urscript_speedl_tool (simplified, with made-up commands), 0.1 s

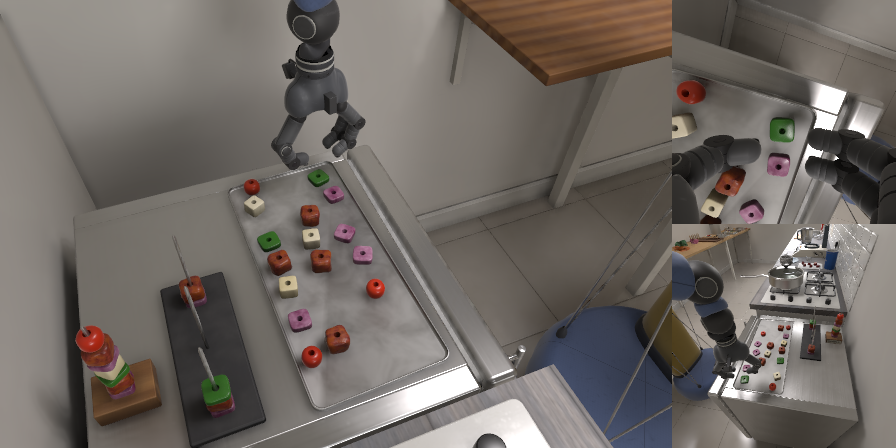R -38 637 742, -1 100 -1, 82 1 57, 42, tips 0 -33 158, 15 31 160, -15 32 160. Camera 1548, -1 74 67, 100 1 0

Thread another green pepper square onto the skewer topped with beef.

speedl(in_tool([0.002, -0.004, 0.058, 0.00, 0.00, 0.00]), a=5)
rq_move(184)
set_thumb([0.000, 0.010, 0.000])
set_index([0.000, 0.000, 0.000])
set_middle([0.000, 0.000, 0.000])
